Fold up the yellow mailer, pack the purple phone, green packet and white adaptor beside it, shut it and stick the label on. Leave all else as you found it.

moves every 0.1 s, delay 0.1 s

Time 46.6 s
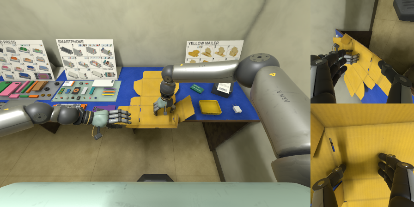C552 R517658357498600506400498499080t500450645i523548647m500547647r477548647e578555322 L461633323578560519440580494079t500549645i523453646m500453647r477454647e359560257 E500552

L505510501499499499500t500495500i500506500m500505500r500505500
L508519503497498498500t500492500i500509500m500509500r500509500
L512529506495497496500t500489500i500511500m500511500r500511500
Rt500502501 L513531509494496495500t500491500i500505500m500505500r500505500
Ri500503501 L511520513495496496500t500496500i500505500m500505500r500505500
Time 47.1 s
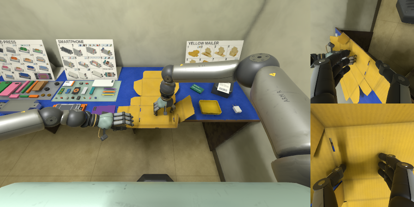C552 R517658357498600506400498499080t500450645i523547647m500547647r477548647e578555322 L465644325580557518445582486059t500540645i523463646m500463647r477464647e362565265 E500552

L508503519497498498500t500495500i500504500m500504500
L506492525t500497500i500502500m500502500
L506489528t500489498i500504499m500505499r500505499
L510489527t500483496i500507499m500507498r500508498
Rt500501500i500503500 L516491522499500500500t500486497i500506499m500506499r500506499
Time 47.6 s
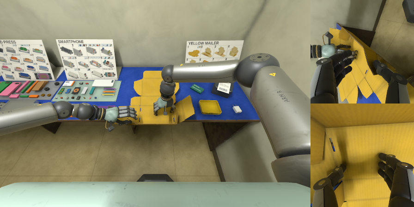C552 R517658357498600506400498499079t500450645i523548647m500547647r477548647e578555322 L469642338581555518447583483045t500532644i523469646m500469646r477470646e366567274 E500552

L522492512498501501500t500503501i500498501m500498501r500497501e511498522
L526495500495502502500t500509502m500496501r500495501
L527500491491504504500t500511503
R502509498 L527506486488506506500t500508502
L524511487486507509500t500506501
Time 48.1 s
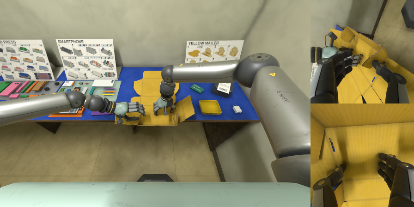C552 R517658357498600506400498499079t500450645i523548646m500547647r477548647e578555322 L481641338579561506442578476051t500536645i523467647m500468647r477467647e373566287 E500552

Ri500503501 L520515489486507510500
L515513492489505508500
L508507496494502505500t500501500
L499500499500500500500t500499500
L492493503507497495500
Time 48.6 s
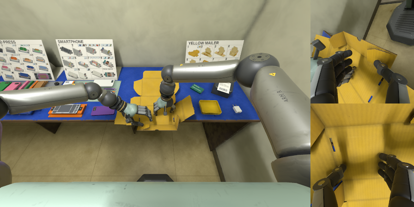C552 R517658356498600506400498499079t500451645i523548646m500547647r477548647e577555322 L487646334572569491432567469053t500538646i523467647m500467647r477467647e381566296 E500552

L482486507513494491500t500499500
L473484510516493489500t500499499
L464489511516494491500t500498499e473496461
L459497514515498495500
L458502524513505498500
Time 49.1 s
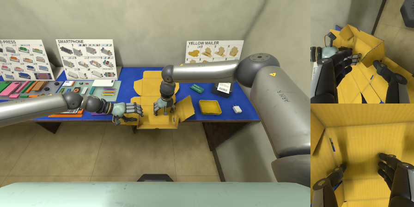C552 R517658357498600507400498499079t500451645i523548646m500547647r477548647e578555322 L471640340581557515445582485051t500536645i523467647m500467647r477467647e368565278 E500552

L462506534510511501500t500499500
L469508544509513502500
L476511550509513502500
Ri500502502 L485514553508512502500
L493515554507510502500
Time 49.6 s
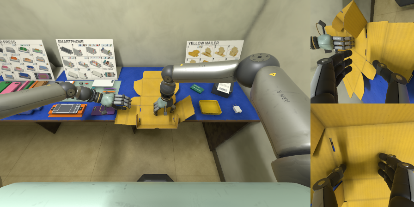C552 R517658357498600506400498499079t500451645i523548646m500547647r477548647e578555322 L455646363582556506443581512050t500535645i523467647m500467647r477467647e377566292 E500552

L499516551506508502500
Rt500500501 L504514545505507501500
Rt500500501 L513510532503505501500
Rt500500501i500503501 L520505517502502501500
Rt500500501i500503500 L524501506
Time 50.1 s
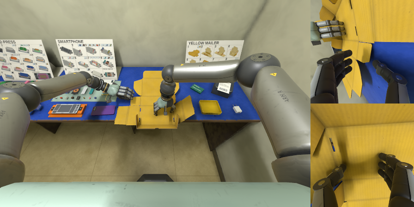C552 R517658356498600506400498499079t500450645i523548647m500547647r477548647e578555322 L459652383582557500445580525050t500535645i523467647m500467647r477467647e399571309 E500552

Rt500500499 L523497498
Rt500500499 L518491490
L511488487e487490494
hold
Rt500500501 L502497497
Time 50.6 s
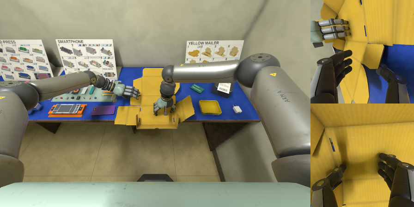C552 R517658357497600506400498499080t500450644i523548646m500547647r477548647e578556322 L466648380582557501444579525050t500535645i523467647m500467647r477467647e395568308 E500552

hold
hold
hold
Rt500500501
L500500500
L500501500t500499500
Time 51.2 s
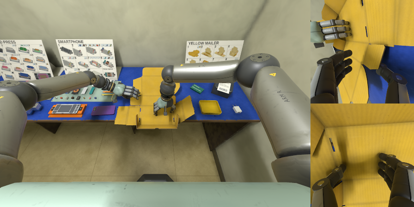C552 R517658356498600506400498499080t500450645i523548646m500547647r477548647e578555322 L466648380582557501444579525050t500535645i523467647m500467647r477467647e395568308 E500552

Rt500500501
hold
Lt500499501
Rt500500501 L501499499
L503492492
L506483483t500499500
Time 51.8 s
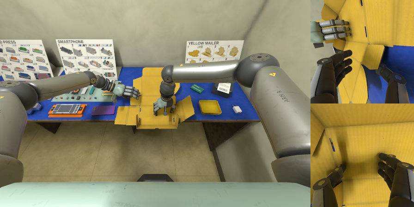C552 R517658356498600506400498499079t500450645i523548646m500547647r477548647e577555322 L467648379582557501444579525050t500535646i523467647m500467647r477467647e394568307 E500552

L511480481
L518483485501500500500
Ri500503501 L524490495502500501500t500498499
L528498504502499502500
L530507508504498504500
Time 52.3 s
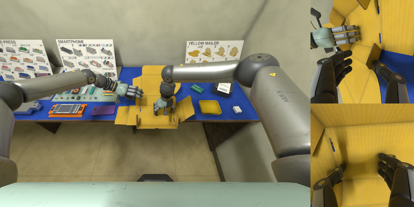C552 R517658357498600507400498499080t500450645i523548647m500547647r477548647e578555322 L476641374581559503443578526050t500535645i523467647m500467647r477467647e391565305 E500552

L528515507505497507500
L523519505505497509500
L517519503505497509500
L510513501504498507500
L504505500
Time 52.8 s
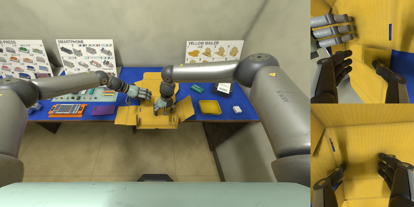C552 R517658357498600507400498499080t500450645i523548647m500547647r477548647e577555322 L487650377572569512431566530048t500533645i523467647m500467647r477467647e397567309 E500552

Ri500504501 L492493499498501496500
Rt500501500 L481483497495503490500t500501500
Rt500500499 L470481498492503489500e488496493
Ri500503501 L463484499490502490500
L468489500488497492500t500501500
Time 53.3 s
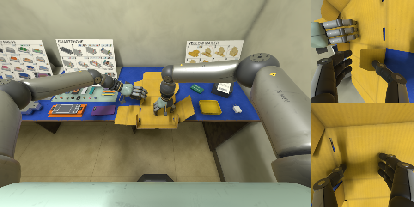C552 R517658357498600506400498499079t500451644i523548647m500547647r477548647e578555322 L475642376581559503442578524049t500534645i523467647m500467647r477467647e392565306 E500552

L477495499484492494500
Rt500500501 L487497497480489495500
L494496495478487495500
L498494494477486495500
L498495493476486495500
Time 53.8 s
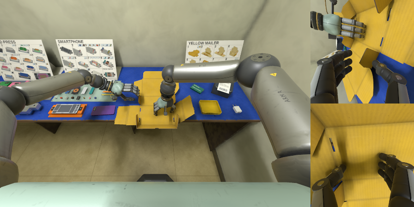C552 R517658356498600506400498499079t500450644i523548647m500547647r477548647e578555322 L468639374586551501450585482049t500534645i523467647m500467647r477467647e388569302 E500552

Rt500500501 L499494494475487495500
L499494494475487494500
L498495494476487495500
L498495493475488495500
Ri500503500 L499494494475489494500
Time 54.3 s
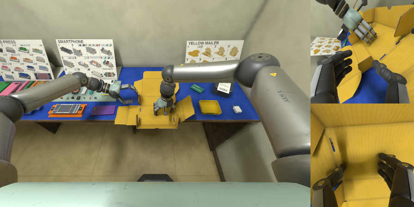C552 R517658357498600506400498499080t500450645i523548647m500547647r477548647e578555322 L466636371591542501469569435049t500534645i523467647m500467647r477467647e385575297 E500552

Rt500500501 L499495494474489494500
L498495494474490495500e498507495
L498494494474490495500e497507495
L499494494474491494500e499509494
L499495493473491494500
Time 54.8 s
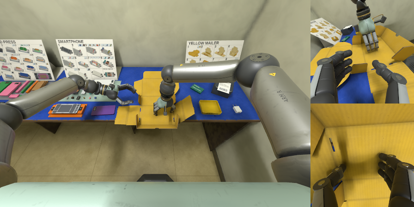C552 R517658357498600507400498499080t500450645i523548646m500547647r477548647e577555322 L465633368595532501490531405049t500534645i523467647m500467647r477467647e383580293 E500552

L499495494474492495500
L499495494475493495500
L499495496480495496500
Ri500503501 L500497497487496497500
L501498498493498499500
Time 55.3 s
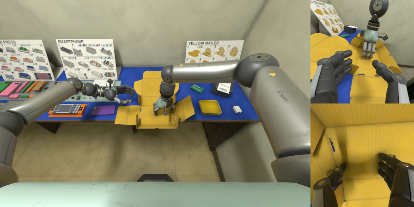C552 R517658357498600507400499499080t500450645i523548646m500547647r477548647e577555322 L464631365597524501503492400049t500534645i523467647m500467647r477467647e382585290 E500552

hold
Ri500504501
L501500500
hold
Lt500507501i500494501m500494501r500494501
Lt500527501i500477501m500477501r500477501
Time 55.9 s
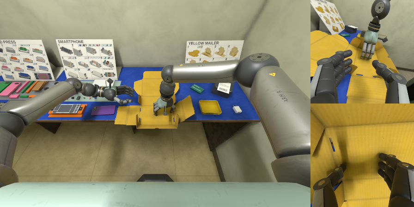C552 R517658357498600507400498499079t500450645i523548646m500547647r477548647e577555322 L464631365597524501504490401051t500535645i523466647m500466647r477466647e382585290 E500552

Lt500550493i500459497m500459497r500459497
Rt500500499 Lt500558482i500447487m500446487r500447487
Lt500545479i500458485m500457485r500457485
Ri500504502 Lt500527483i500471484m500471484r500471484
Rt500500501 Li500485489m500486489r500485489
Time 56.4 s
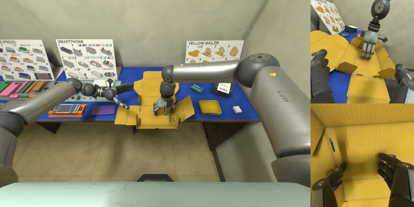C552 R517658357498600506400498499079t500450644i523548646m500547647r477548647e578555322 L464631365597524501504490401126t500594632i523405635m500405634r477405634e382585290 E500552

Rt500500501 Lm500493494r500493494
hold
L502500500t500494506i500514510m500514509r500515510
L508502502500500499500t500491508i500511507m500511507r500511507
Ri500504500 L516505504t500495505i500505503m500505503r500505503
